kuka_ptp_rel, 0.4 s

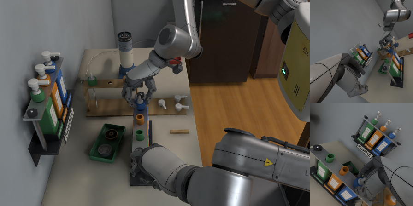R joints 105 40 -99 118 59 -66 103, 619 37 969, 0 2 -100, 99 15 1, 24, tips 15 31 134, 26 71 135, 6 71 135, -11 47 60. L joints 82 106 -79 114 143 -30 -42, 587 393 1063, 30 -30 -91, -64 64 -42, 30, tips 15 -28 134, 26 -73 135, 7 -74 135, -11 -43 71. Torso joints 638. Base. Camera 575 807 1638, 0 -75 -66, -100 2 -2

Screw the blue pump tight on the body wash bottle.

R: PTP_REL {A1 4.20, A2 -11.44, A3 0.99, A4 -10.42, A5 19.12, A6 -21.13, A7 31.36}
R: GRIP(9.0)
L: PTP_REL {A1 0.10, A2 -0.02, A3 0.01, A4 0.10, A5 -0.27, A6 0.02, A7 0.33}
L: GRIP(30.1)
